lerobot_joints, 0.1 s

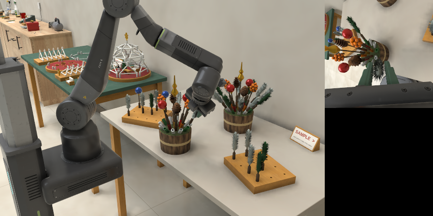R joints 42 34 85 43 77 -62, 451 -221 251, 34 58 -74, 18 -81 -56, 25. Torso joints 467. Base. Camera -312 -1103 756, 52 76 -39, 82 -57 -3
{"j1.pos": 42.1, "j2.pos": 33.8, "j3.pos": 84.9, "j4.pos": 42.6, "j5.pos": 76.7, "j6.pos": -62.2, "grip.pos": 23, "t1.pos": 466.6, "forward.pos": 0.0, "left.pos": 0.0, "turn_left.pos": 0.0}

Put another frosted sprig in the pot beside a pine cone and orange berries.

{"j1.pos": 41.6, "j2.pos": 34.1, "j3.pos": 88.8, "j4.pos": 44.8, "j5.pos": 75.0, "j6.pos": -65.5, "grip.pos": 21, "t1.pos": 466.6, "forward.pos": -0.1, "left.pos": 0.1, "turn_left.pos": 0.0}
